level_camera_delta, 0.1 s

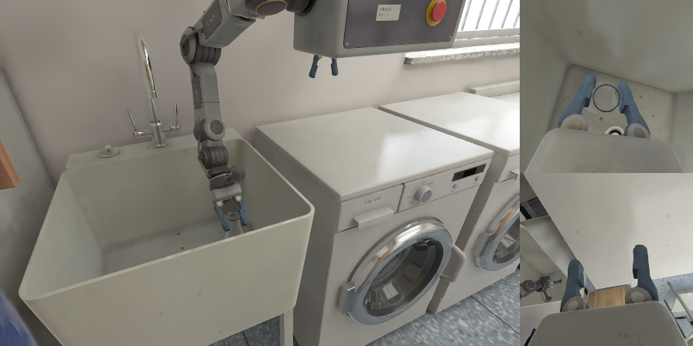R 208 175 980, 0 100 0, 93 0 38, 72. L -70 449 550, 31 71 -63, -90 0 -44, 29. Camera 1244, -1 49 87, 100 2 0

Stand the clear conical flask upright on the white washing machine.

R546500519500500499500 L505438537499500499471
